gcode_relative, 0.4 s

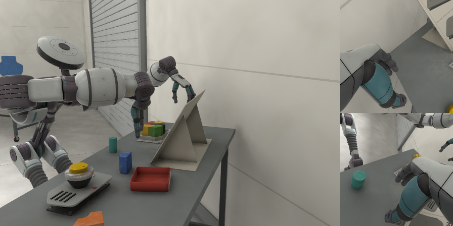R 671 1 109, -2 0 -100, -64 77 1, 87, tips 21 4 154, 30 112 155, 5 112 155. L 581 523 153, 0 0 -100, -100 -10 0, 67, tips 21 -14 153, 30 -102 155, 6 -101 154. Base. Camera 1497 -943 474, -55 80 -22, 82 57 0

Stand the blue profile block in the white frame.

T1 G91 G1 X42.3 Y-88.5 Z-2.0 A-0.1 B-0.4 C-28.1 S87.6
T2 G91 G1 X0.0 Y0.0 Z0.0 A0.0 B0.0 C0.0 S67.2
